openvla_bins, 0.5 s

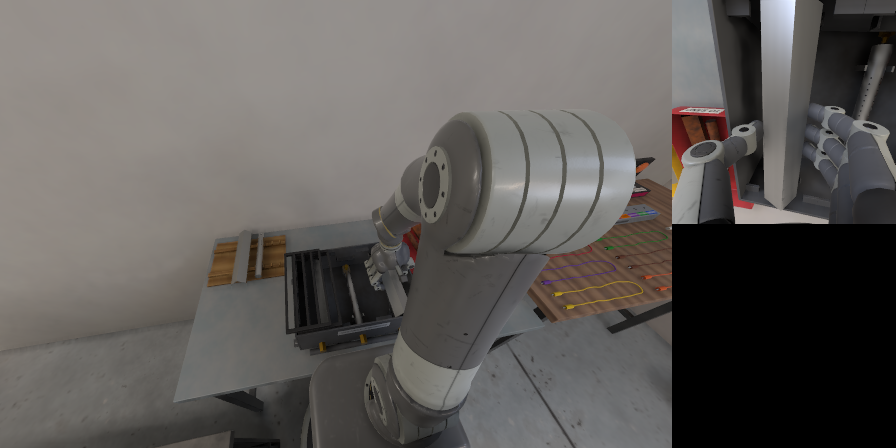R 184 176 768, 16 67 73, -97 23 0, 50, tips 0 -37 175, 30 36 178, 0 36 178, -30 36 178. Base. Camera 788, 0 -70 -72

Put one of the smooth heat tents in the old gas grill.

128 144 144 128 128 128 58 128 117 133 128 134 130 128 134 129 128 135 130 128 128 128
